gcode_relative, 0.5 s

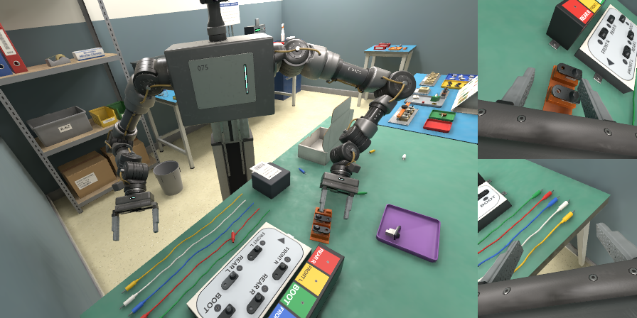R 439 -338 97, 85 7 -53, 9 -100 0, 110. L 446 292 69, 72 -43 -54, -41 -90 18, 65. Base. Camera 946 -1 645, -84 2 -54, 9 99 -11

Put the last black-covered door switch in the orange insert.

T2 G91 G1 X37.5 Y87.5 Z-3.8 A2.2 B42.6 C18.6 S65.0
